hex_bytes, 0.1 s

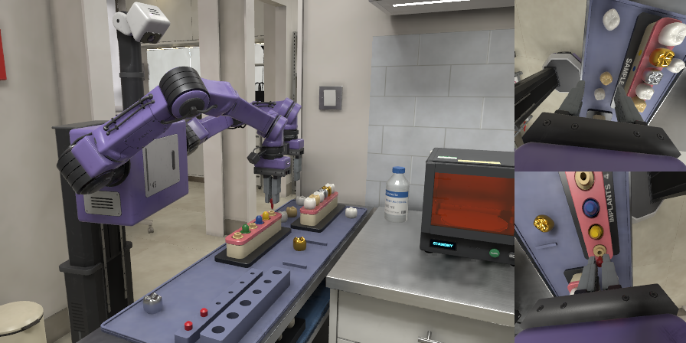R 40 333 1186, 0 100 0, -89 0 45, 13. L 98 307 1369, 0 100 0, 89 0 -45, 55. Base. Camera 445, 0 21 98, 100 1 0

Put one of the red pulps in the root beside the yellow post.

82180281A800800800FFF8008008008008008006A3800800800
